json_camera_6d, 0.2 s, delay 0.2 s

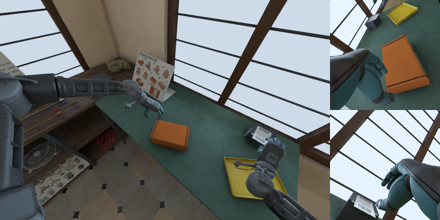R 491 167 539, 57 -8 82, 41 -84 -36, 34, tips 15 22 125, 21 71 126, 4 72 125, -13 72 121. L -72 41 647, -7 64 77, -100 -6 -3, 50, tips 15 -15 125, 21 -79 125, 4 -80 125, -12 -80 122. Base. Camera 676, 0 -65 -76
{"right": {"position": [0.491, 0.167, 0.539], "rotation": [-0.716, -0.536, 0.446, 0.406, -0.841, -0.359], "gripper": 0.034, "thumb": [0.015, 0.022, 0.125], "index": [0.021, 0.071, 0.126], "middle": [0.004, 0.072, 0.125], "ring": [-0.013, 0.072, 0.121]}, "left": {"position": [-0.072, 0.041, 0.647], "rotation": [-0.028, 0.766, -0.642, -0.997, -0.064, -0.033], "gripper": 0.050, "thumb": [0.015, -0.015, 0.125], "index": [0.021, -0.079, 0.125], "middle": [0.004, -0.080, 0.125], "ring": [-0.012, -0.080, 0.122]}, "base": [0.000, 0.000, 0.000]}

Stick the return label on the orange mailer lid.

{"right": {"position": [0.514, 0.191, 0.606], "rotation": [-0.709, -0.541, 0.452, 0.410, -0.838, -0.360], "gripper": 0.024, "thumb": [0.015, 0.028, 0.123], "index": [0.021, 0.067, 0.125], "middle": [0.004, 0.069, 0.125], "ring": [-0.013, 0.068, 0.121]}, "left": {"position": [-0.072, 0.041, 0.647], "rotation": [-0.028, 0.766, -0.642, -0.997, -0.064, -0.033], "gripper": 0.050, "thumb": [0.015, -0.014, 0.125], "index": [0.021, -0.080, 0.125], "middle": [0.004, -0.080, 0.125], "ring": [-0.012, -0.080, 0.122]}, "base": [0.000, 0.000, 0.000]}
